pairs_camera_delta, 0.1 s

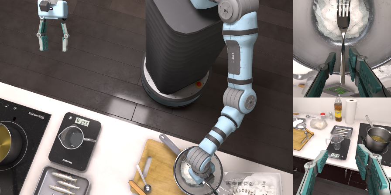R -315 -177 928, -6 96 28, -100 -6 2, 60. L 225 322 1052, 26 55 80, 79 -59 15, 27. Camera 1189, 0 -24 -97

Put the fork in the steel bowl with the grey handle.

R: position x=+0 y=+0 z=+0 | L: position x=-3 y=-6 z=-9 grip=+5
